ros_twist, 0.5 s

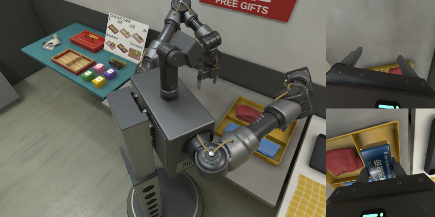R 673 -127 99, 0 0 -100, 45 -89 0, 56. L 418 240 163, 0 0 -100, 100 0 0, 100. Base. Camera -187 -491 979, 27 62 -74, 90 -44 -4

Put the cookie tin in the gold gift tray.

right_twist: {linear: {x: 0.004, y: 0.000, z: -0.005}, angular: {x: 0.00, y: 0.00, z: 0.00}}
right_gripper: {position: 0.046}
left_twist: {linear: {x: 0.007, y: 0.000, z: -0.003}, angular: {x: 0.00, y: 0.01, z: 0.00}}
left_gripper: {position: 0.100}
cmd_vel: {linear: {x: -0.001, y: 0.000}, angular: {z: 0.000}}
